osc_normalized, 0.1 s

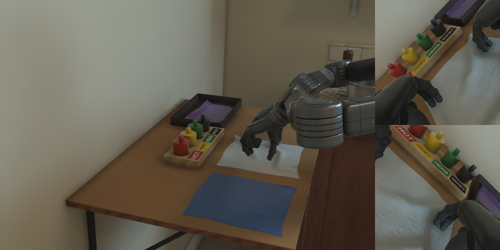R 468 -48 915, 1 0 -100, 98 20 1, 59, tips 15 10 124, 24 84 125, 6 83 125, -9 40 66, -21 39 60. L 442 136 949, 0 0 -100, -98 20 0, 50, tips 15 -14 124, 23 -79 125, 6 -79 125, -10 -40 66, -21 -39 59. Base. Camera 145 1395 1531, 37 -86 -36, -92 -40 1

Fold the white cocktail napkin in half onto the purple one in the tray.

[0.002, 0.000, 0.000, 0.000, 0.000, 0.000, -0.19, 0.000, 0.000, 0.000, 0.000, 0.000, 0.000, 0.000, 0.000, 0.000, 0.000, 0.000, 0.000, 0.000, 0.000, 0.000, 0.000, 0.000, 0.000, 0.000, 0.000, 0.000, -0.05, 0.000, 0.000, 0.000, 0.000, 0.000, 0.000, 0.000, 0.000, 0.000, 0.000, 0.000, 0.000, 0.000, 0.000, 0.000, 0.000, 0.000, 0.000]
